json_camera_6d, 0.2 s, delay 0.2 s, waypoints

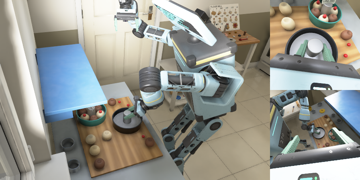R -47 -354 1346, 6 95 -30, -99 2 -15, 110. L -49 148 1404, -80 44 40, 7 -60 80, 47. Base. Camera 1052, 6 -80 -60
{"right": {"position": [-0.047, -0.354, 1.346], "rotation": [0.136, -0.310, -0.941, -0.989, 0.018, -0.148], "gripper": 0.110}, "left": {"position": [-0.049, 0.148, 1.404], "rotation": [-0.597, -0.669, -0.443, 0.074, -0.596, 0.800], "gripper": 0.047}, "base": [0.000, 0.000, 0.000]}

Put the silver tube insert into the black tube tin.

{"right": {"position": [-0.047, -0.354, 1.346], "rotation": [0.134, -0.309, -0.942, -0.989, 0.017, -0.146], "gripper": 0.110}, "left": {"position": [-0.047, 0.150, 1.407], "rotation": [-0.586, -0.653, -0.481, 0.008, -0.598, 0.801], "gripper": 0.062}, "base": [0.000, 0.000, 0.000]}
